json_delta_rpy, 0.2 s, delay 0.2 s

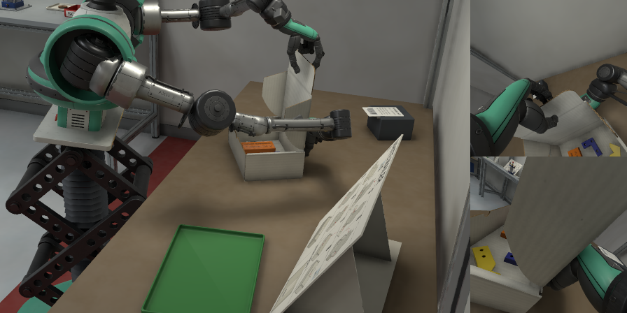R 578 2 55, -22 32 -92, -4 94 34, 35, tips 15 21 124, 24 71 125, 7 72 125, -10 40 66, -22 39 60. L 568 10 289, 13 2 -99, -98 -14 -13, 26, tips 15 -24 124, 24 -65 126, 6 -65 125, -10 -40 66, -21 -39 60. Base. Camera 294 -1463 748, 6 90 -44, 100 -5 4

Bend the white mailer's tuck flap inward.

{"left": {"position": {"x": -0.5, "y": 0.6, "z": 0.8}, "grip": 0.13, "thumb": {"thumb_x": 0.1, "thumb_y": -2.2, "thumb_z": 0.0}, "index": {"index_x": 0.0, "index_y": 3.6, "index_z": 0.1}, "middle": {"middle_x": 0.0, "middle_y": 3.1, "middle_z": 0.0}}}
